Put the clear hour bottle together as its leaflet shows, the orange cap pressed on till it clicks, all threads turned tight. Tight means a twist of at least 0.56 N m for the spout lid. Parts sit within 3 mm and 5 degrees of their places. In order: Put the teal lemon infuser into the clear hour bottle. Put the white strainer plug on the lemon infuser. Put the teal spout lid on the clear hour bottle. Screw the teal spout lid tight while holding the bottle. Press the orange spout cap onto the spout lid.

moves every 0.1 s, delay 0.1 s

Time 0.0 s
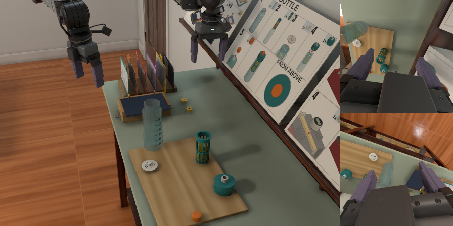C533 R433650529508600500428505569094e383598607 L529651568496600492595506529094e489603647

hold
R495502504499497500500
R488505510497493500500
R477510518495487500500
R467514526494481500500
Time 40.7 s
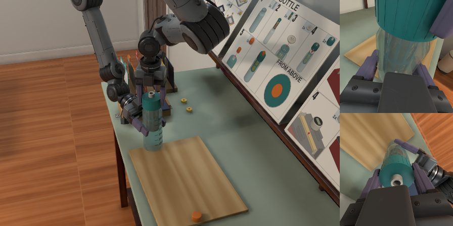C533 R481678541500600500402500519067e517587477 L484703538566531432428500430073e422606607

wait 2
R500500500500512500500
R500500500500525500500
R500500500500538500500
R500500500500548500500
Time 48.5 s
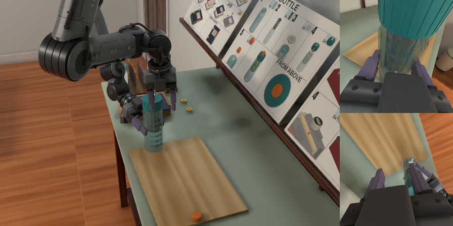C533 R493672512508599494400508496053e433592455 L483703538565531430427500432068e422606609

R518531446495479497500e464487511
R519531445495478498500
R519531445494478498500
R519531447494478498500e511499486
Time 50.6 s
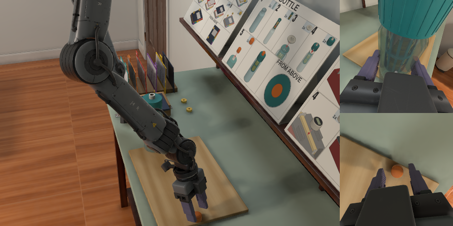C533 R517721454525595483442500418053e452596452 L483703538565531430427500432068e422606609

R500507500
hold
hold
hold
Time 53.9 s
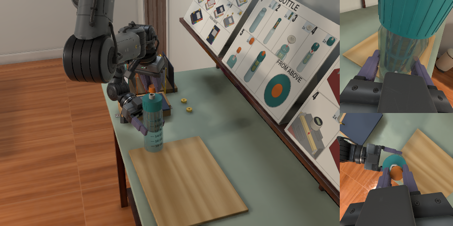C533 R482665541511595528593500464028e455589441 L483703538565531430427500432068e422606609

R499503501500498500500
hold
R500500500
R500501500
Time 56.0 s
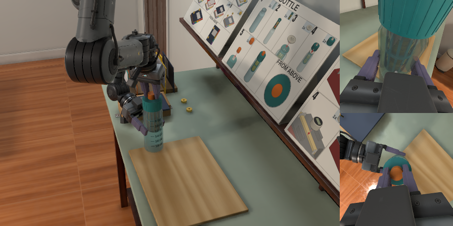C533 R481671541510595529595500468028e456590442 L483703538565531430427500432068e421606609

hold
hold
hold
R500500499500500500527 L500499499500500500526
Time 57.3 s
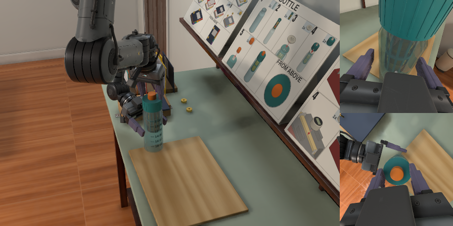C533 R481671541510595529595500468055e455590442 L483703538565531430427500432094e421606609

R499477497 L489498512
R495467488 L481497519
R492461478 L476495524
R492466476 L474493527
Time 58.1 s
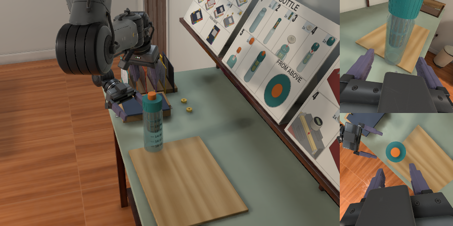C533 R478650531510595529595500468055e456577428 L463696558564532430427500432094e400598628

L486489515
R501500499 L494494506
L498498502
hold
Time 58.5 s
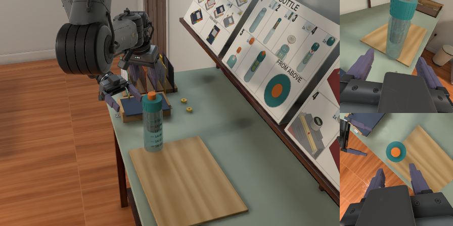C533 R478650531510595529595500468055e456577428 L459693563565531430427500432094e396596632

hold
hold
hold
hold
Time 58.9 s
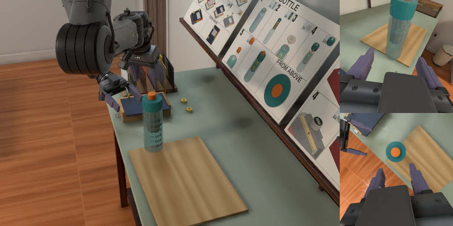C533 R478650531510595529595500468055e456577428 L460693562565531430427500432094e396596632

hold
hold
hold
hold
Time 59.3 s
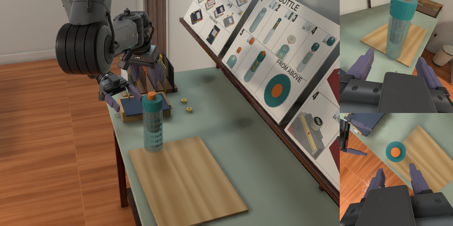C533 R478650531510595529595500468055e456577428 L460693562565531430427500432094e396596632

done
